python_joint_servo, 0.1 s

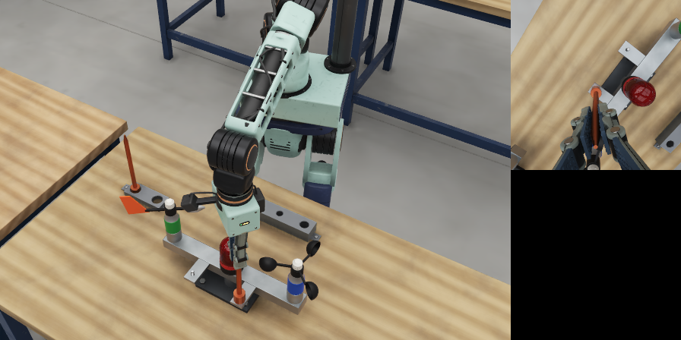R joints -20 46 -30 68 22 72 46, 636 46 223, 0 1 -100, -82 -58 -1, 10. Torso joints 429. Base. Camera 1316 259 1173, -68 -18 -71, -25 97 0
arm.servo_j([-0.356, 0.796, -0.516, 1.191, 0.391, 1.249, 0.805])
arm.gripper.move(0.010)
torso.move(0.429)
base.move(0.000, 0.000, 0.000)

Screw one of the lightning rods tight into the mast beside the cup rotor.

arm.servo_j([-0.412, 0.825, -0.628, 1.194, 0.478, 1.269, 1.235])
arm.gripper.move(0.000)
